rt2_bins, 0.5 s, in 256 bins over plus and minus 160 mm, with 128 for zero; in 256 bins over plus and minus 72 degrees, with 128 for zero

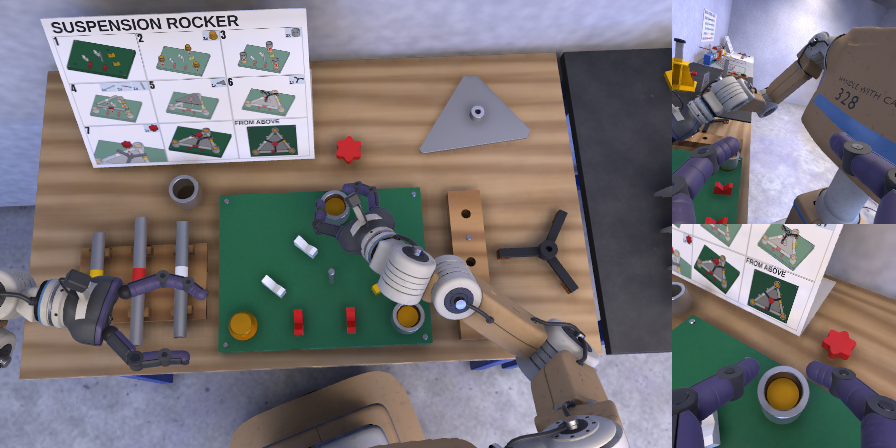R 503 -177 123, 79 15 -59, 19 -98 0, 36, tips 0 -27 145, 0 25 145. L 346 84 333, -49 -87 -7, -83 45 33, 72, tips 0 45 146, 0 -44 147. Base. Camera 175 -52 1159, 26 -10 -96, -36 -93 0

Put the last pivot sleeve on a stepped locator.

0 128 128 128 128 128 128 164 128 121 129 128 138 130 133 123 130 131 136 131 108 128 128 128 128 128 128 128 128 128
